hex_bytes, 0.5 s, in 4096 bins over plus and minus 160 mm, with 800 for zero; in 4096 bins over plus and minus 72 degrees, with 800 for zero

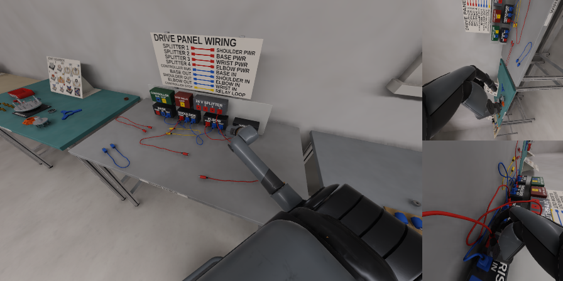R 143 551 627, 40 60 69, -89 10 44, 1, tips 16 34 107, 25 57 109, 6 45 63, -14 43 57. L -576 311 117, -69 64 35, -31 18 -93, 15, tips 17 -24 123, 25 -69 125, 6 -44 75, -13 -40 66. Base. Head -31 44. Camera 597, 0 70 72, 100 0 0

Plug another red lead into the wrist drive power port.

7FC804829800800800FFF7E779A8357FF85D8458008008007FE80E7F8800800800800800800D6B800800800800800800800800800800800800800800800800800
